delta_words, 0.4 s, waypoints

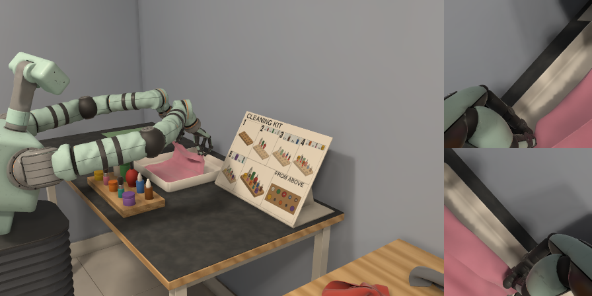R -78 555 1594, -6 100 -5, 81 7 58, 0, tips 9 42 100, 17 33 101, 4 52 103. L -181 551 1761, -6 100 -4, -82 -7 -57, 0, tips 15 -28 104, 17 -35 103, 6 -37 105. Base. Camera 1461, 0 32 95, 100 0 0

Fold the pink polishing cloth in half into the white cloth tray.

R left 26 down 3 near 19 tipnear 3 tipleft 4 open 1t506513494i499491494m500495498 L left 28 down 4 near 19 tipnear 2 tipleft 4 open 1t500482493i499508496m498506496 B500500500
